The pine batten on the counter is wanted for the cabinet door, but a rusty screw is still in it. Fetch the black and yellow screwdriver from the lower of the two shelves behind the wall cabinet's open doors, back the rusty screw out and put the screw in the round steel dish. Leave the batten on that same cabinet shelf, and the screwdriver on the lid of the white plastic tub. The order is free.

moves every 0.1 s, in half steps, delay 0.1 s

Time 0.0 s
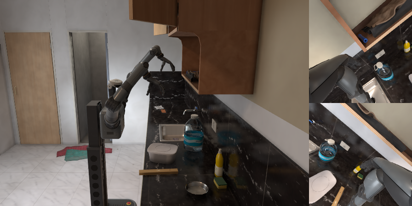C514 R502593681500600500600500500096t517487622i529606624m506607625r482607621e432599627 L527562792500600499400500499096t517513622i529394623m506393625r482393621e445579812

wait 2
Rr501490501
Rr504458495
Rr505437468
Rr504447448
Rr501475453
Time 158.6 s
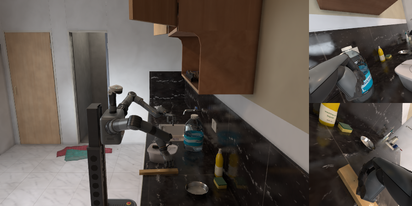C514 R527734659500600500545500410000t517537608i524551609m506544569r487540561e465632632 L544689788522581446420547538000t524457581i523453624m506456575r487460567e437636857

R500470500m500500497r500501498
R500472500
R500482500
Rm500501499r500501499
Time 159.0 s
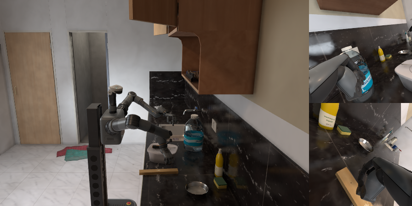C514 R527728660500600500545500410000t517537608i524551609m506544566r487541559e463630631 L544689788522581446420547538000t524457581i523453624m506456575r487460567e437636857

hold
hold
R512498481499498499500
R525496458499496499500e488498492
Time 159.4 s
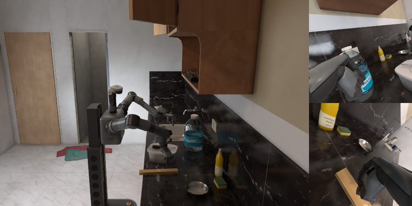C514 R527727659500600500545500411000t517537608i524551609m506544565r487542558e462630631 L544689788522581446420547538000t524457581i523453624m506456575r487460567e437636857

R538496438500492500500
R549492423501490499500
R554492414501490499500
R557492414500490500500
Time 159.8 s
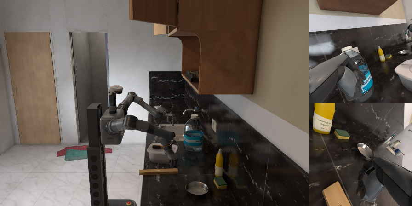C514 R536726645500600500550500413000t517537608i524551609m506544565r487542558e459631628 L544689788522581446420547538000t524457581i523453624m506456575r487460567e437636857

R557492414500490500500
R557492414500490500500
R557492414500488497500
R556494416500488497500
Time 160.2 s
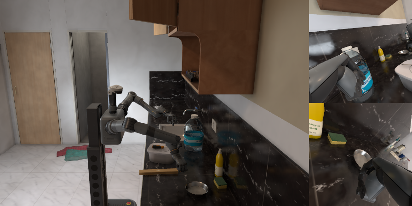C514 R548724625499600500557500418000t517537608i524551609m506544565r487542558e458634625 L544689788522581446420547538000t524457581i523453624m506456575r487460567e437636857

R553498418500492497500e519518506
R552502423500494497500
R551508427500494500500
R547516432500494500500
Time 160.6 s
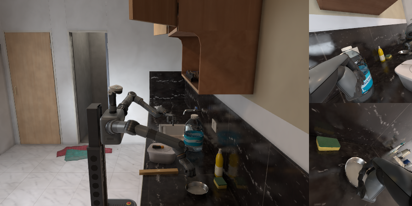C514 R561724605499600500562500422000t517537608i524551609m506544565r487542558e464642627 L544689788522581446420547538000t524457581i523453624m506456575r487460567e437636857

R540528442500496497500
R531538455500498497500
R517546475
R507550493
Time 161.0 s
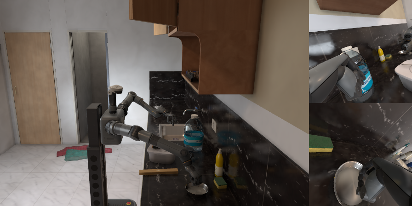C514 R567732595500600500564500423000t517537608i524551609m506544565r487542558e470652630 L544689788522582446420547538000t524457581i523453624m506456575r487460567e437636857

R501546501
R501540501
R500524500
Rt501503499i500497498
